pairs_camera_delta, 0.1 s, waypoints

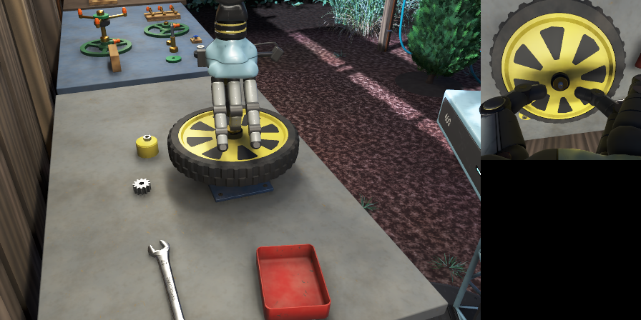R -17 -82 899, 1 86 51, 12 50 -86, 47, tips 0 -36 158, 30 125 157, 0 34 160, -30 121 160. Camera 563, 0 -84 -54

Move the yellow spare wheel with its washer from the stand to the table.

position x=+3 y=+27 z=+16 rotation rx=-0.5 ry=+0.3 rz=-0.4 grip=+1 thumb thumb_x=+0 thumb_y=+0 thumb_z=+0 index index_x=+0 index_y=+0 index_z=+0 middle middle_x=+0 middle_y=-1 middle_z=+0 ring ring_x=+0 ring_y=+5 ring_z=-4
